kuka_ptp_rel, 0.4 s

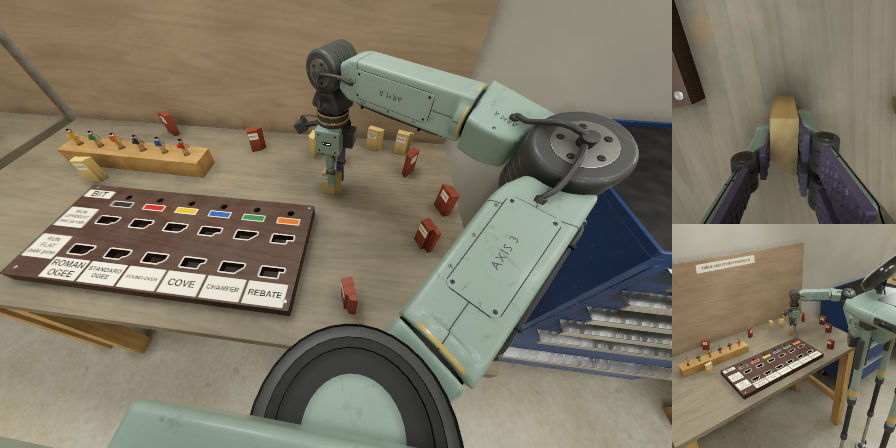R joints 43 108 -84 103 -71 91 -21, 703 89 57, 0 0 -100, 99 -15 0, 18. Torso joints 607. Base. Head 9 52. Camera 231 11 471, 61 9 -78, 15 -99 0

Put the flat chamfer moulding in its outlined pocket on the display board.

PTP_REL {A1 -0.12, A2 3.54, A3 4.33, A4 -0.41, A5 4.16, A6 3.54, A7 0.13}
GRIP(0.0)
